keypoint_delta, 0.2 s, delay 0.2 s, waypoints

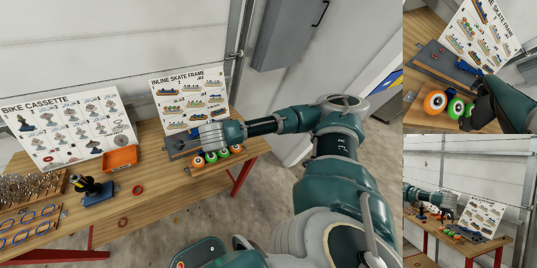R 32 474 347, 17 99 2, -15 0 99, 44, tips 16 6 122, 15 86 121, 6 44 74, -10 40 66, -21 39 59. Base. Head -23 48. Camera 575, 0 74 67, 100 0 0

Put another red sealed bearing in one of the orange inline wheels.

R474499512493502532486501479t501518484i501483486m500500500r500500500l500500500 B500499500 E501500
